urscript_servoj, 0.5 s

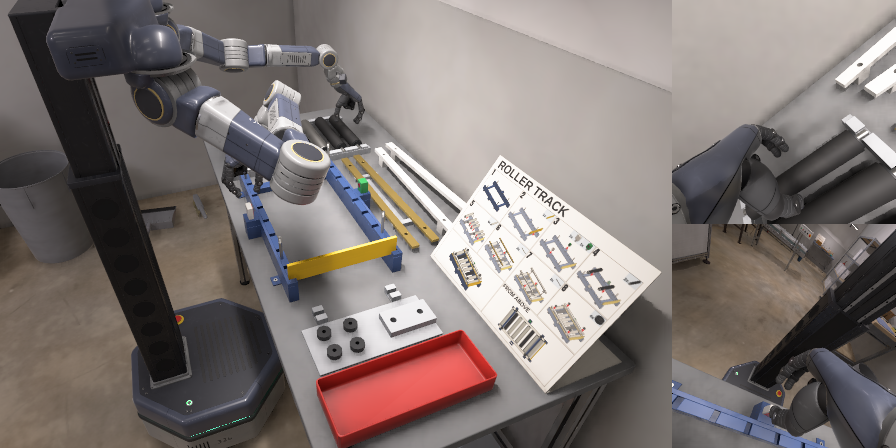R joints 45 71 -100 120 104 -97 -93, 212 -140 168, 1 -5 -100, -99 11 -2, 30, tips 15 24 124, 24 69 126, 6 69 125, -10 40 65, -21 39 59. L joints 32 66 -70 38 58 -58 4, 667 321 75, -21 0 -98, -98 0 21, 62, tips 15 -8 124, 24 -85 125, 6 -85 125, -10 -40 66, -21 -39 60. Torso joints 639. Base. Camera 81 -1111 794, 28 74 -61, 93 -36 -1
servoj([0.7780, 1.2342, -1.7456, 2.0869, 1.8117, -1.6972, -1.6302]) # right
rq_move(176) # right
set_thumb([0.015, 0.024, 0.124]) # right
set_index([0.024, 0.069, 0.126]) # right
set_middle([0.006, 0.069, 0.125]) # right
set_ring([-0.010, 0.040, 0.065]) # right
set_little([-0.021, 0.039, 0.059]) # right
servoj([0.5664, 1.1521, -1.2212, 0.6658, 1.0182, -1.0041, 0.0657]) # left
rq_move(91) # left
set_thumb([0.015, -0.008, 0.124]) # left
set_index([0.024, -0.085, 0.125]) # left
set_middle([0.006, -0.085, 0.125]) # left
set_ring([-0.010, -0.040, 0.066]) # left
set_little([-0.021, -0.039, 0.060]) # left
set_torso([0.639])
set_base([0.000, 0.000, 0.0000])

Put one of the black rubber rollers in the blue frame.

servoj([0.7729, 1.2342, -1.7442, 2.0840, 1.8131, -1.6977, -1.6271]) # right
set_little([-0.021, 0.040, 0.058]) # right
servoj([0.5578, 1.1463, -1.2204, 0.6501, 1.0135, -0.9926, 0.0711]) # left
rq_move(114) # left
set_thumb([0.015, -0.013, 0.124]) # left
set_index([0.024, -0.080, 0.125]) # left
set_middle([0.006, -0.080, 0.125]) # left
set_base([0.000, 0.000, -0.0001])
